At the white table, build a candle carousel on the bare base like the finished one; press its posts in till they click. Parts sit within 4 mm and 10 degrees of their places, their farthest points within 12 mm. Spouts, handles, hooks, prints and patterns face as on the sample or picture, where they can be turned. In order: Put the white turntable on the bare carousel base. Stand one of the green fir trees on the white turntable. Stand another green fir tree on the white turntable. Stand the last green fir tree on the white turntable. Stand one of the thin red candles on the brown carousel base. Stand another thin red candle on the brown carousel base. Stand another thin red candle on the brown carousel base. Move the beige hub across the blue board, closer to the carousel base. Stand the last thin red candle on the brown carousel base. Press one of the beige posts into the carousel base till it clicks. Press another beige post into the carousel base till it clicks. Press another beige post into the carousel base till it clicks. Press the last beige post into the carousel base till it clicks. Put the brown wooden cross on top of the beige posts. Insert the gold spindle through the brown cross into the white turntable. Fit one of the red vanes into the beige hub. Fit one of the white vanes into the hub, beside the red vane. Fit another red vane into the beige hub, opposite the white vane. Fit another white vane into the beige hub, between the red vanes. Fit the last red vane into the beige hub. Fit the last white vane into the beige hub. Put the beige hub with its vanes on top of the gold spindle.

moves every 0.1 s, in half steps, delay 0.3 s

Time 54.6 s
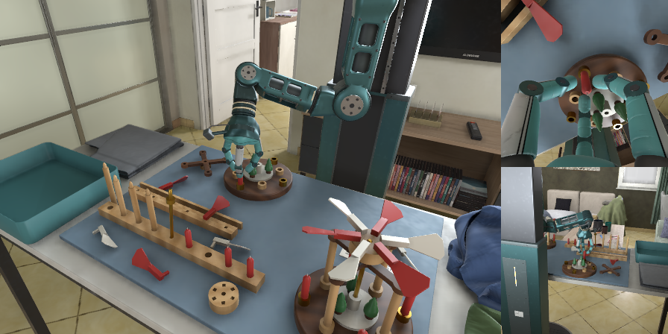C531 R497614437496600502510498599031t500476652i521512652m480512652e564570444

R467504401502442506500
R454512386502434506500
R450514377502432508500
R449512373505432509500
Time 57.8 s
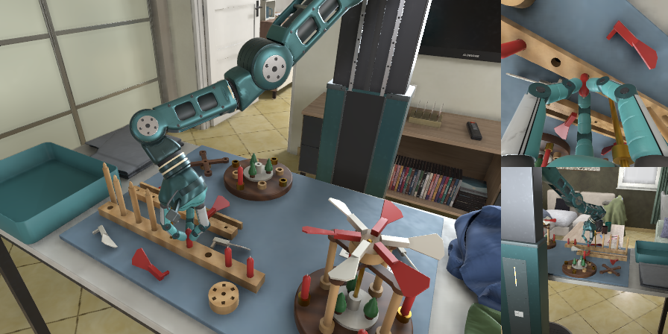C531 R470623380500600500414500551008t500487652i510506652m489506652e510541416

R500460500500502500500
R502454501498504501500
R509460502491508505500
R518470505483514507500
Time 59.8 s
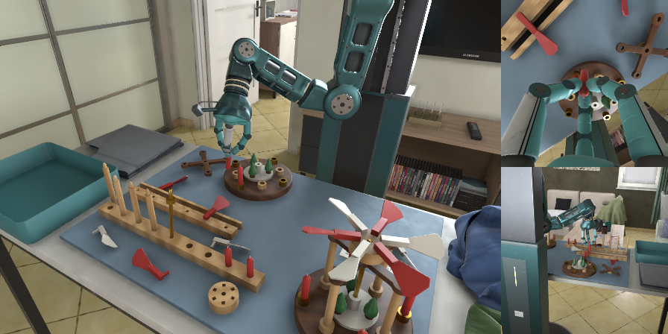C531 R491603443489599509528495596008t500487652i510506652m489506652e564570444

R557514578501570504500
R566520565495568504500
R573528548487566499500
R574532536481564499500
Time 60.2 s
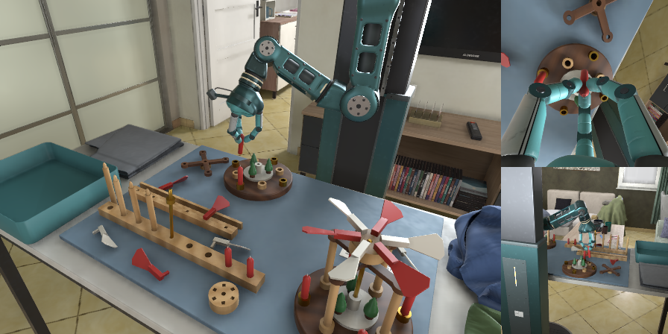C531 R500604462492598518571493570008t500487652i510506652m489506652e575569440

R567530523481558499500
R556526516483550498500
R540518510487536499500
R524512506492522500500
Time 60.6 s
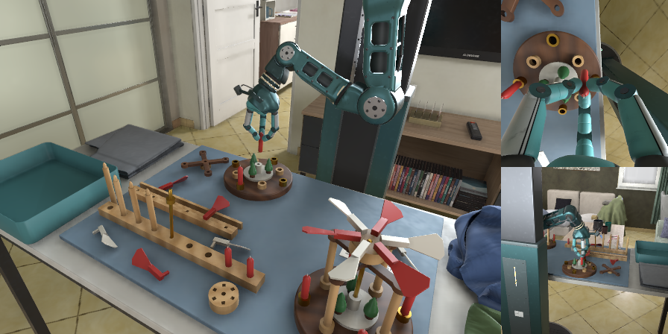C531 R515609472498600508595499530008t500487652i510506652m489506652e583567430

R511506501498510499500
R502502501
hold
Rm518488488
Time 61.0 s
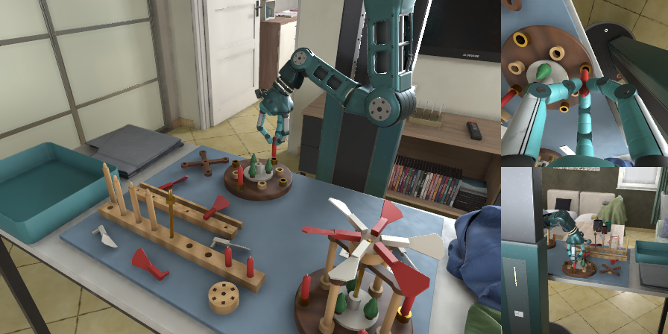C531 R523613473499600499600501507008t500487652i510506652m489506652e583566425

R500500500500500500500
R498504501
R499510502499500502500t500514492i482489488m518488488
R499510502m518488488
R500508500m518488488
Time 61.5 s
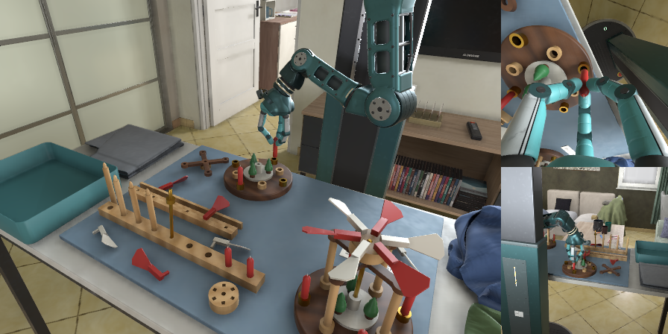C531 R523613473500600500600500506008t500487652i510506652m489506652e583566425

R500506500m518488488
R500508500m518488488
Rm518488488
Rm518488488
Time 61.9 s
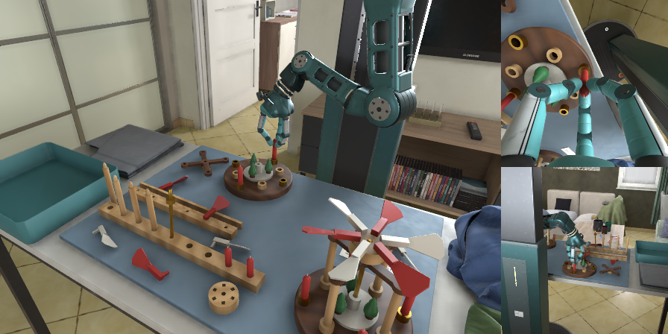C531 R522615473499600499600501506008t500487652i510506652m489506652e583566425

Rm518488488
Rm518488488
Rt500517490i478487484m522486484
R500506500502500501500t500527483i468481472m532480472
R501510498t500530479i464479466m536478466
R501516498m536478466
R500520500m536478466
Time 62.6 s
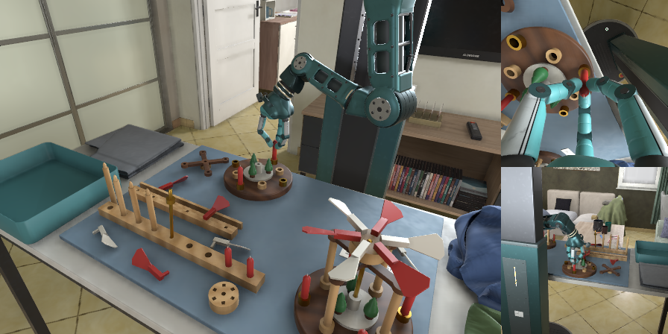C531 R522616473499600500600501506008t500487651i510506652m489506652e584566425

R500522500m536478466
R500518500
R502512499
Rm536478466
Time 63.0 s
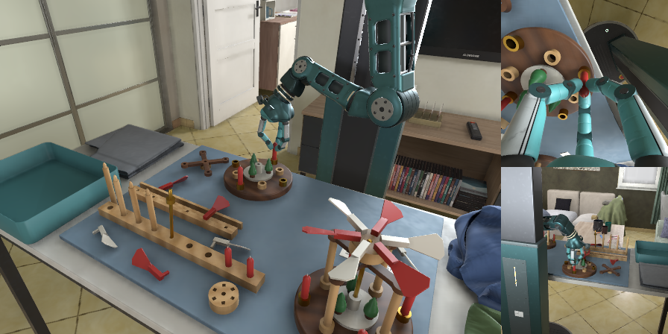C531 R523619473498600500600502506007t500488651i509505652m490506652e584566424

R501512498m536478466
Rm536478466
Rt500523485i471483477m529482477
R502506499t500508496i489494494m511493494
